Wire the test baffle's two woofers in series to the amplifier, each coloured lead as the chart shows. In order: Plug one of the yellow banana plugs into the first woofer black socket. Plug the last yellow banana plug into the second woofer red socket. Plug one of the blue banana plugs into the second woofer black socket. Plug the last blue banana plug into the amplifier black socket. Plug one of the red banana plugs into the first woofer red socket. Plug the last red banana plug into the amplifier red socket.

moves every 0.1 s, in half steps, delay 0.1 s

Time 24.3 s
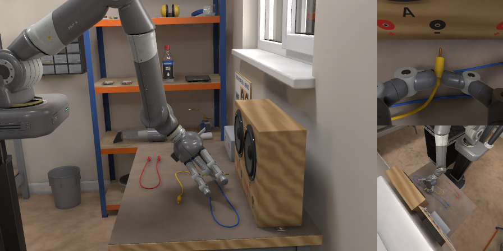C515 R519620539568573500501499400004t500483657i530620661m500511660r470627655e451475518

R520502500
R507500497
hold
hold
R507498500502500501500
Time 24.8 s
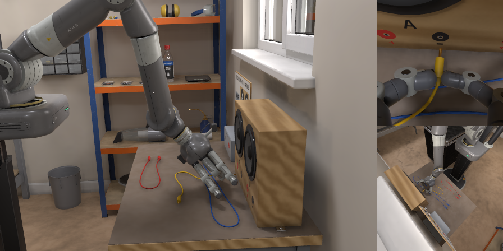C515 R523620539569573502503500400004t500483657i530620661m500511660r470627655e451476517

R512498501500498503500
R514496501500498503500
R514496501500500503500
R510498500500500503500
R507500500
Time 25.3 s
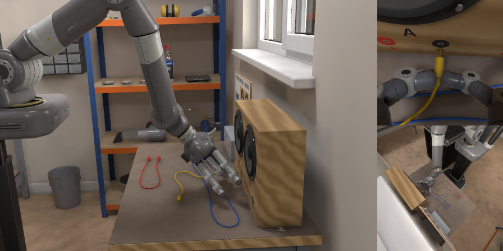C515 R526620539567574502503500400004t500483657i530620661m500511660r470627655e451476517

R507500500
R504502501
R504504501
R504504501
R504502501
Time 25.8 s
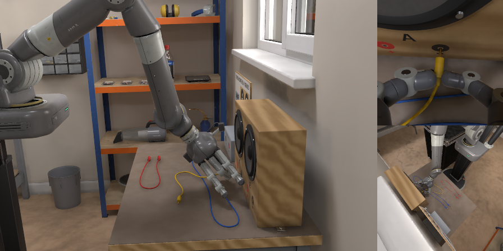C515 R527620539567575503504500400004t500483657i530620661m500511660r470627655e452477517

R504498501
hold
hold
hold
hold
R506500499
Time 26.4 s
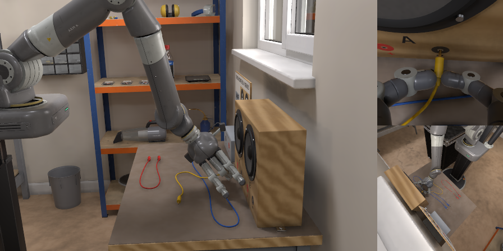C515 R528620539567575503503500400004t500483657i530620661m500511660r470627655e452477518

R508500499
R511498498
R513498499
hold
R506500499
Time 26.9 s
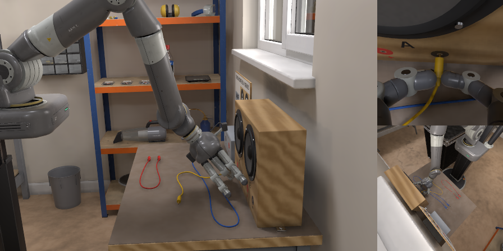C515 R530620539566575503504500400004t500483657i530620661m500511660r470627655e452477518

R503500500
hold
hold
Rt500507496i500503498m500488493
R501500498t500501500i500501500m500499500
Rt500498500m500501500
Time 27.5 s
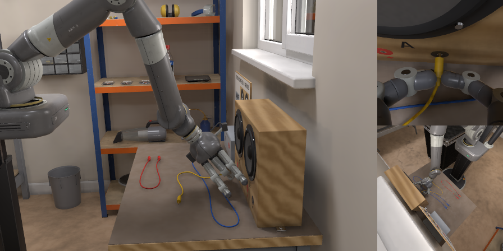C515 R530620539567575503504500400004t500483657i530621660m500511660r470627655e452477518

Rt500497500i500499501m500503500
Rt500496500m500504500
Rt500498500
hold
R499500502t500501500
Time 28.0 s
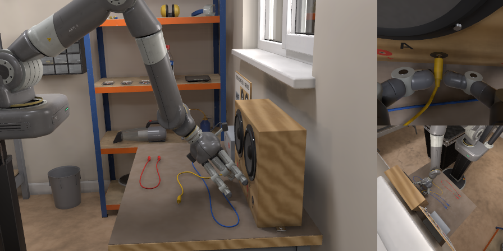C515 R530620539567575503504500400011t500480657i530620661m500515660r470627655e452477518

Ri500502498m500502500r500499501
Ri500503497
R496500499i500504497
R493502500498500499500i500505496r500499501
R493504500496504499500
R492508501493506500500
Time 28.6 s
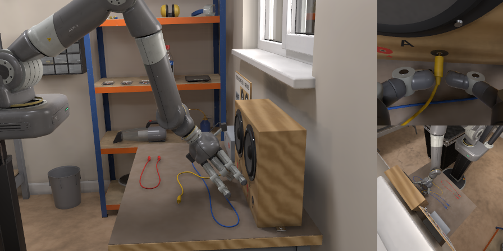C515 R529620539567574502503500400012t500481657i530624658m500517660r470625656e452477519

R493508500490508497500
R496510499490510497500i500502498
R497508500491508499500
hold
hold
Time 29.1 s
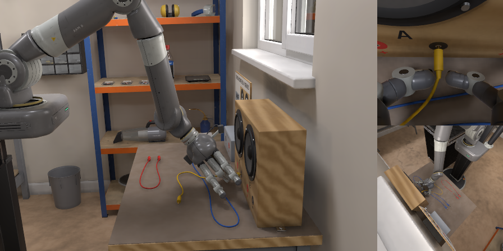C515 R527623539568573492496492400012t500481657i530623659m500517660r470625657e453478528

hold
hold
Rt500504501i500502498m500495500
Rt500505501
Rt500505500m500494499
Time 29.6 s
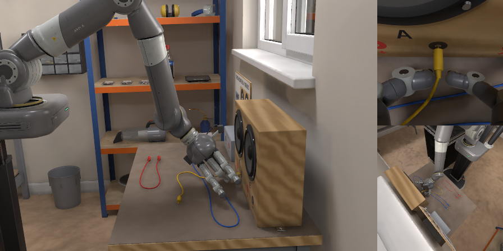C515 R527623539568573491496492400009t500482658i530622659m500515661r470625657e453478529

Rt500504500m500494500
Rt500504500m500499500
Rt500500499m500498499
Rt500506496i500501499m500489494r500497503
Rt500511493i500497502m500481488r500493506
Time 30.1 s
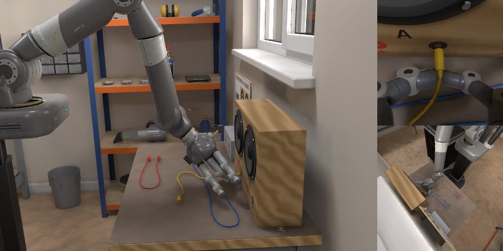C515 R527622539568573491496492400003t500485658i530622659m500512661r470625657e453478529

Rt500514491i500493505m500476484r500493506
R503500500t500513492i500492506m500479486r500492506
R504498498t500509495i500494504m500484491r500492506
R508498499i500497502m500485491r500492506
R513498499t500511494m500483489r500492505
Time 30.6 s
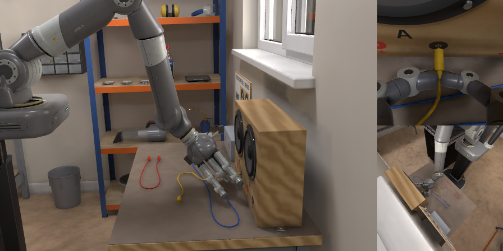C515 R527623539567573491496492400000t500486657i530606671m500510660r470614666e454479529

R514496501t500512493m500481488r500492505
R517496500t500513492m500479486r500492505
R520496500t500514492m500478485r500492505
R521496498m500478486
R520496500
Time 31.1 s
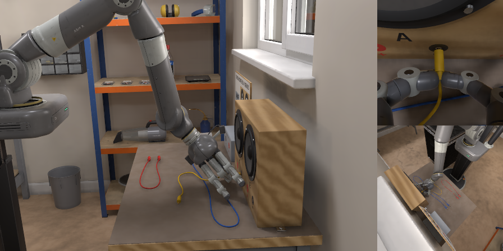C515 R529623539567573491496492400000t500487656i530605672m500509658r470602674e454479529

hold
R508494499
R503496500
R497496498
R494496498
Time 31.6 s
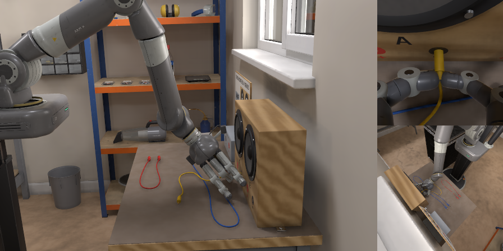C515 R529623539568573491496492400000t500487656i530605672m500509659r470600675e454479529

Rt500512494i500503498m500480488
R500498500t500510495m500483490
Rt500511494m500481488
Rt500509496i500502498m500485492r500499500
Rt500506497m500489494
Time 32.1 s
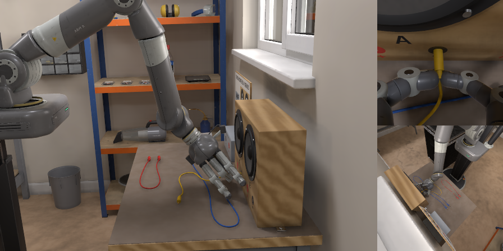C515 R529623539568573491496491400000t500487657i530604673m500509660r470599675e454479529

Ri500503498r500499500
Ri500506497m500489494r500499500
Rt500503498i500509494m500494496r500506497
Rt500497499i500514490m500502498r500517490
Rt500494501i500518486m500508500
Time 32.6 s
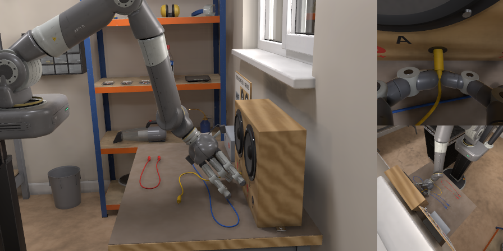C515 R529622539568573491496492400001t500485657i530610669m500510660r470605672e454479529

Rt500493501i500515488m500509501r500516489
Rt500494501m500508501r500513490
Rt500497500m500503500r500510492
Rt500499500i500501499
hold
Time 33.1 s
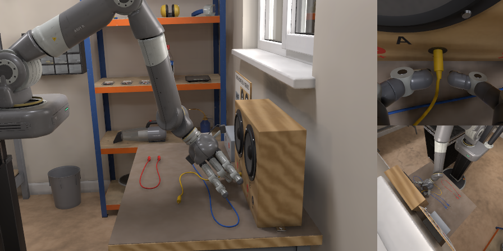C515 R529622539568573491496492400017t500479658i530625657m500519660r470624658e454479529

hold
hold
R487482501
R474464501500502500500
R463458500500510500500
R458466499500522503500
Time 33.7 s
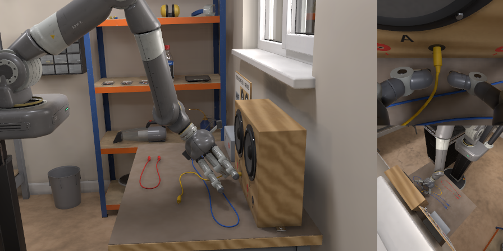C515 R524616539567573489493492401017t500479658i530625657m500519660r470625657e450472530

R464478499500530507500
R472486497499534512500
R476492495501536513500
R478496496504534515500
R478496496505534516500
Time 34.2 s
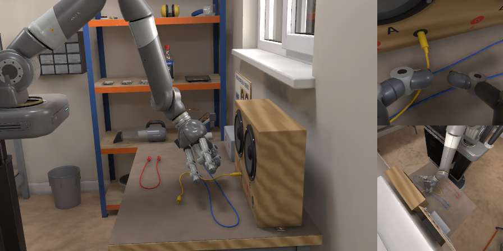C515 R516613537554580472464492407017t500479658i530625657m500519660r470625657e443466544

R480496498505532516500e491494516
R478496499505532516500e499498492
R476498495507534515500e503500482
R476500495506536512500e506502477
R475500494505536511500e510504475
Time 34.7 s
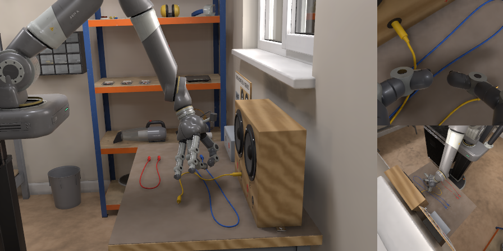C515 R509612536533587463437491423017t500479658i530625657m500519660r470625657e442465543

R475502494503536507500e508506489
R475504494500536503500e506508505
R474506496496536499500e506512519
R474506496491536496500e506516529
R474508496486534495500e507520537
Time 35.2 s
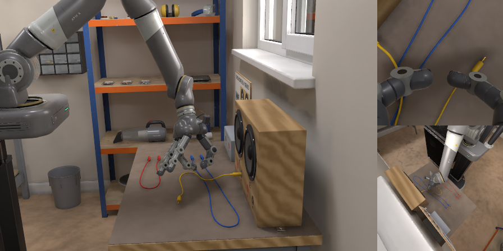C515 R501613534517587453415490449017t500479658i530625657m500519660r470625657e444467546

R476508495485532494500e508524543
R478512496484532495500
R481512496481532496500
R479514495482532497500
R478514496484532498500
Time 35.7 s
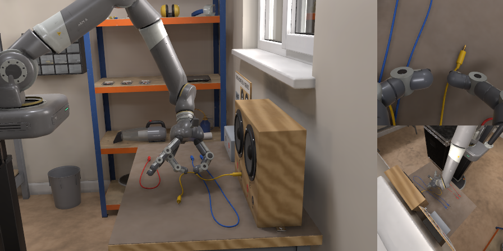C515 R494616532504578437403488480017t500479658i530625657m500519660r470625657e447476557

R479516495486532499500
R479518495490530500500e522538504
R477520494494524501500e522528484
R477520491497516500500e516518485
R482514494500508500500
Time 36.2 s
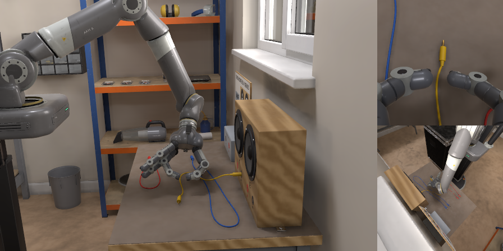C515 R488621531488572432401488505017t500479658i530625657m500519660r470625657e452484557

hold
hold
hold
R501508486
R498518472
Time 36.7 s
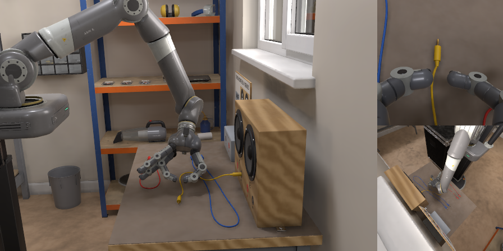C515 R487622530487573432401488506017t500479658i530625657m500519660r470625657e452485557

R499524464
R499526467502498501500
R499526477
R499524487500500500500
R500522493
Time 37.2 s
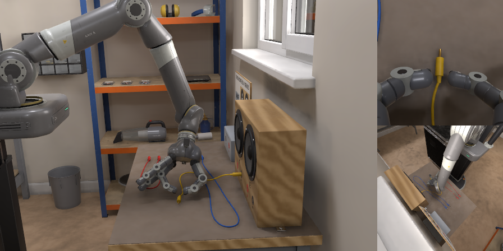C515 R487629522487573433401487506017t500479658i530625657m500519660r470625657e455489554

R498518496
R500510497
hold
Rt500500501
hold
Rt500503501m500496500
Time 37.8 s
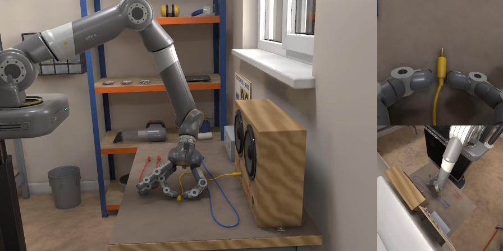C515 R487631522487573433401488506016t500480657i530625657m500519660r470625657e456491554

Rt500504501m500495500
Rm500495500
Rt500503501m500495500
Rt500503501m500500501
Rt500503500m500501500
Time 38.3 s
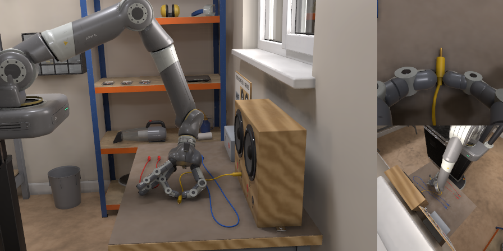C515 R487631522487573433401488506005t500484658i530625657m500513660r470625657e456491554

Rt500500501
Rt500503497i500497503m500491495r500498502
Rt500508495i500493506m500482490r500495505
Rt500512492i500493506m500477486r500492507
Ri500492506r500492507
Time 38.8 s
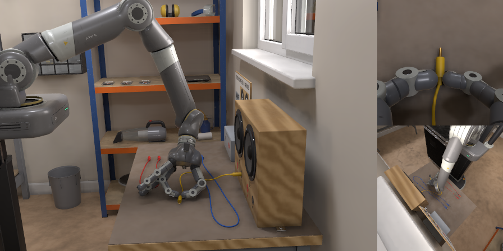C515 R487631522487573433401488506005t500485657i530619662m500513660r470622659e456491554

Rt500514492i500492506m500477486r500492507
Ri500492506r500490508
Rt500514491i500492505r500490508
Ri500492505r500489508
Ri500492505
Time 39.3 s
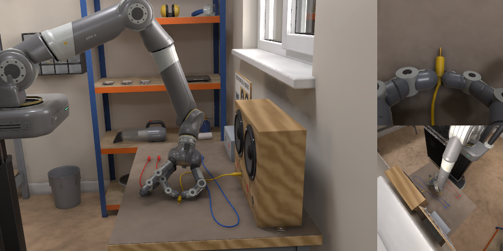C515 R486631522486573433401486506004t500485658i530607670m500512660r470618663e456491554

Ri500492505
Ri500509494r500507494
Ri500513491r500511490
Ri500513491r500512489
Ri500513490m500477485r500508492
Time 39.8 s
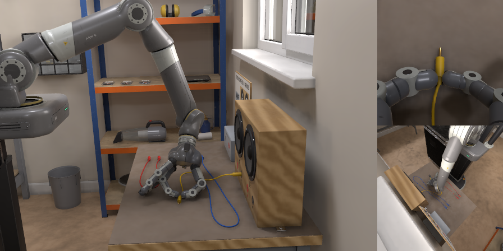C515 R487631522486573433401487506004t500485658i530614665m500513660r470626656e456491554

Ri500512490r500502498
Rr500498502
hold
Rr500498502
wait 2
R500486500
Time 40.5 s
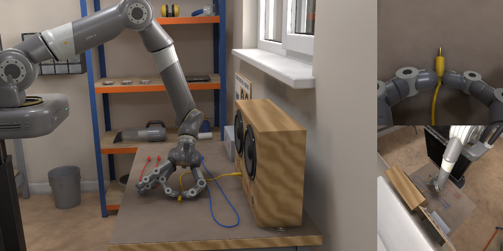C515 R487631522487573433401488506004t500485658i530626656m500513660r470625657e456491554

R500468500500498500500
R501456498501488498500
R501454498503478500500
R505462496506470499500
R508474496510468497500
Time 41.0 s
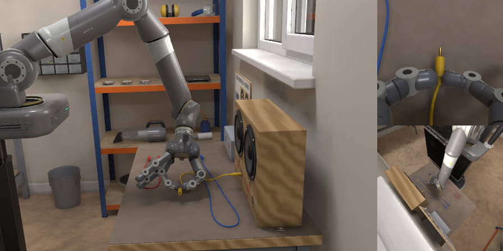C515 R487621521496574433401488493004t500485658i530626655m500512660r470625657e450479553

R507478493513468499500
R510482493516468502500
R513486492518470503500
R514488491516470505500
R516488492516468505500
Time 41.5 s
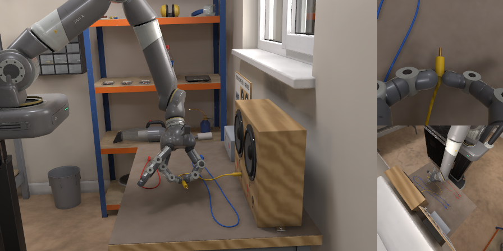C515 R491617520514583445408490462004t500485658i530626655m500512660r470625657e444467544

R517490490515468503500
R522494486512468504500
R527498487510466503500
R529500487507466500500
R527502487503466500500
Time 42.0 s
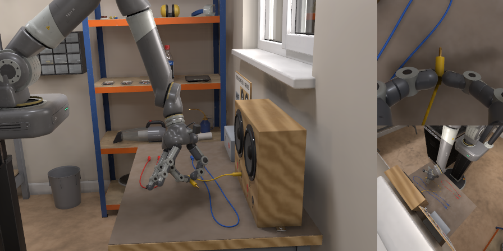C515 R497615517526589461425493434004t500485658i530626655m500512660r470625657e442463534

R527504487499466494500e501500478
R527504487497466490500
R525504489497468488500
R526504492497468488500
R527504493496468485500
